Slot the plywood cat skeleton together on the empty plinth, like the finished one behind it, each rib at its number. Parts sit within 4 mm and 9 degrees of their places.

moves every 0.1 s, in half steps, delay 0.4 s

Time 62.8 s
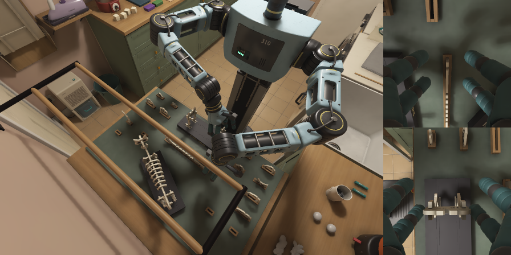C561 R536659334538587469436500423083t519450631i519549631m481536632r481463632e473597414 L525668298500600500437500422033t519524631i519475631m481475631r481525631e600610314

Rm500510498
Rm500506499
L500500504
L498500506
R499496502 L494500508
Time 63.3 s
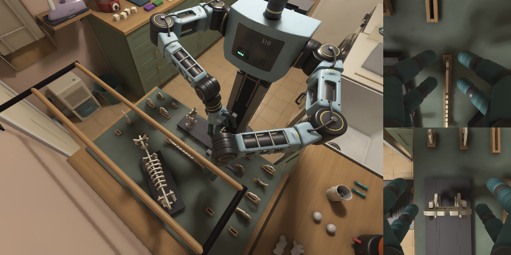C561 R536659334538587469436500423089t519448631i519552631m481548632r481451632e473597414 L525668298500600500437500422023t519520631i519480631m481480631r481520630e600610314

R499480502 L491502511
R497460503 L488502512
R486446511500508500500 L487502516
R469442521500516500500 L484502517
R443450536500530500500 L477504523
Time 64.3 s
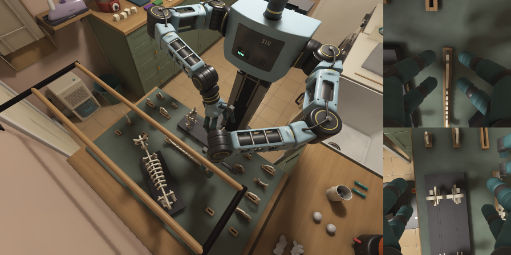C561 R529649338534587464427500431089t519448631i519552631m481552631r481448631e469592422 L521669301500600500437500422024t519520631i519480631m481480631r481520631e596611316

R393478560504554500500 L444518550
R393480560504554502500 L447522547
R393484560504556502500 L457528538
R393486560504556502500e494502585 L468532529
R393490560504556500500e498502580 L483530519
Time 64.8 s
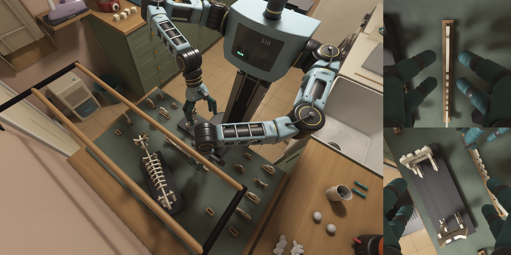C561 R508644349520588456408502461089t519448631i519552631m481552631r481448631e463588441 L510672310500600500437501422024t519520631i519480631m481480631r481520631e586612321

R391494559506556501500 L494528508
R394498558506556501500
R392502558506556502500 L502510501
R392506558506556502500
R392508558504556502500
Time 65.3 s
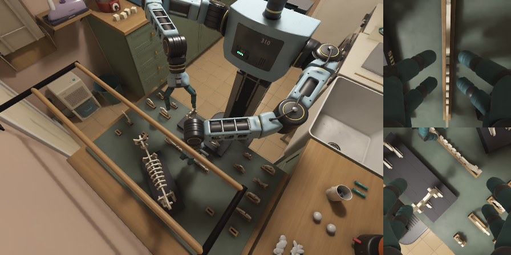C561 R487642360504589454400502496089t519448631i519552631m481552631r481448631e462588458 L503678315500600500437500422024t519520631i519480631m481480631r481520631e579615326

R391508559504556502500
R392510558504554502500
R396510557506552502500
R403510552506550502500
R420508544504542502500
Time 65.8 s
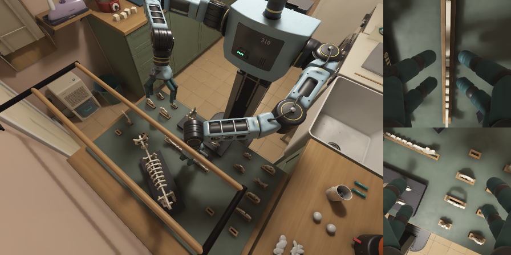C561 R465643371487590458405502533089t519448631i519552631m481552631r481448631e463592470 L503679315500600500437500422024t519520631i519480631m481480631r481520631e579615326

R440506533504532502500
R465502520
R484500511502510501500
hold
hold
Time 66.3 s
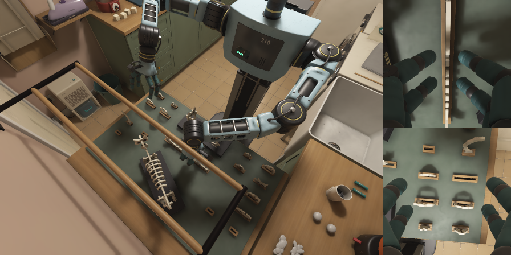C561 R447644381475591465420501559089t519448631i519552631m481552631r481448631e464595476 L503679315500600500437500422024t519520631i519480631m481480631r481520631e579615326

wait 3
R504498500 L504498500
R505498498
hold
hold
L504500500
hold
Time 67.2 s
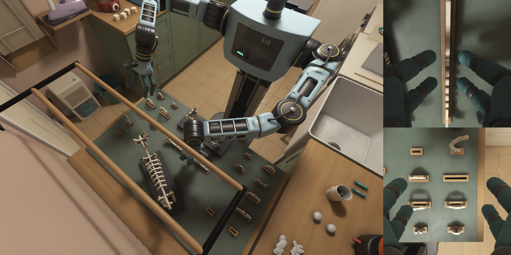C561 R445645382474591467422500563089t519448631i519552631m481552631r481448631e464595476 L503679315500600500437500422024t519520631i519480631m481480631r481520631e579615326

hold
L507514499
L507526499497500501500
L507536499
L504534500
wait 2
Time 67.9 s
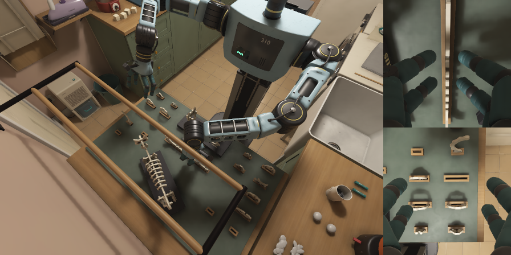C561 R445645382474591467422500563089t519448631i519552631m481552631r481448631e464595476 L504680315500600500437500422024t519520631i519480631m481480631r481520631e579616326

hold
hold
L504500500
hold
hold
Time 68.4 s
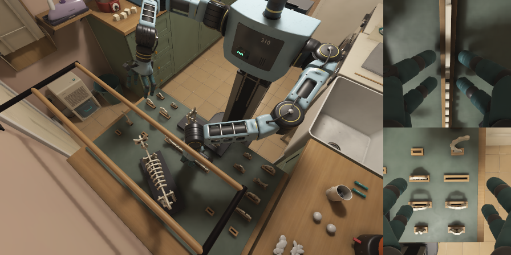C561 R445645382474591467422500563089t519448631i519552631m481552631r481448631e464595476 L504685315500600499437499422024t519520631i519480631m481480631r481520631e579618326

hold
R507502505500508500500t500512500i500488500m500488500r500513500e501492498 L504500502t500496500i500505500m500504500r500496500
R509508510501516498500 L504502502
R513514516500528496500t500512500i500488500m500489500r500513500 Lt500496500m500504500
R515520522501538494500t500512500i500488500m500489500r500512500 Lt500496500i500505500m500504500r500496500
R517526527501546494500t500512500i500488500m500488500r500512500 Lt500496500m500504500
R518528530501550492500t500512500i500488500m500488500r500512500 Lt500496500i500505500m500504500r500496500
R517530531501554492500t500512500i500488500m500488500r500512500 Lt500496500i500505500m500504500r500496500
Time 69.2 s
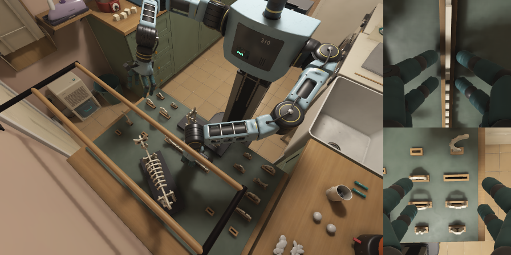C561 R445645382473591468424500565072t519457631i519544631m481544631r481456631e464595476 L504686315500600499437499422018t519517631i519483631m481483631r481517631e579618326

R519530532501554492500t500505500i500489500m500488500r500507500 Lt500496500i500505500m500504500
R519530532501554492500t500505500i500494500m500494500r500505500 Lt500496500i500505500m500504500r500496500
R520530530501554492500t500501500i500499500m500499500r500501500 L502496501t500501500i500499500m500504500r500496500
R518530530501554492500t500505498i500494498m500495498r500506498 L502482501t500501500i500499500m500505500
R517530531501554492500t500502500i500498500m500498500r500502500 L504466502t500497499i500505498m500503499r500498499
